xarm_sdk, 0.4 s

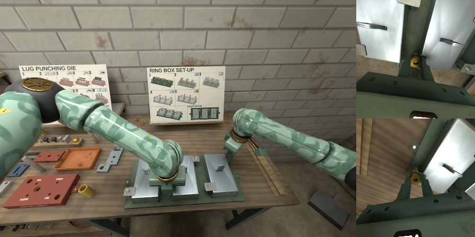R 435 -253 88, 1 1 -100, -64 77 0, 26. L 313 21 84, 1 1 -100, -3 -100 -1, 24. Base. Camera 138 -4 571, 75 -4 -65, -5 -100 0
right.set_servo_cartesian([435.3, -253.4, 87.7, -180.0, 0.7, -140.1])
right.set_gripper_position(198)
left.set_servo_cartesian([313.2, 21.1, 83.6, -179.6, -0.8, -1.8])
left.set_gripper_position(186)
base.move(0.0, 0.0, 0.0)

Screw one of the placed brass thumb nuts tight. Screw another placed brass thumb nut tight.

right.set_servo_cartesian([434.0, -254.8, 87.1, -180.3, 0.2, -192.1])
right.set_gripper_position(0)
left.set_servo_cartesian([311.7, 22.8, 81.6, -178.9, 0.5, -53.6])
left.set_gripper_position(0)
